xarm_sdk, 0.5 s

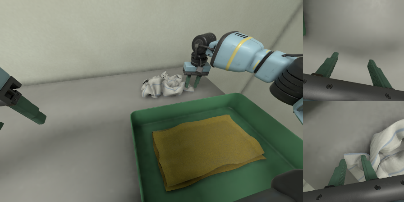R 663 -347 35, 2 0 -100, 26 96 0, 35. L 440 215 194, 17 0 -98, 0 100 0, 70. Base. Head -14 43. Camera 233 -20 385, 71 -18 -68, -25 -97 0
right.set_servo_cartesian([663.3, -346.8, 35.0, 179.8, 1.3, 164.7])
right.set_gripper_position(268)
left.set_servo_cartesian([439.7, 214.6, 193.6, -179.9, 10.0, 179.9])
left.set_gripper_position(539)
base.move(0.0, 0.0, 0.0)
head.move(-14.3, 43.0)

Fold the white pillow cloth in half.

right.set_servo_cartesian([665.0, -348.1, 14.2, 179.7, 0.2, 159.8])
left.set_servo_cartesian([439.7, 214.4, 193.6, -179.9, 10.0, 179.9])
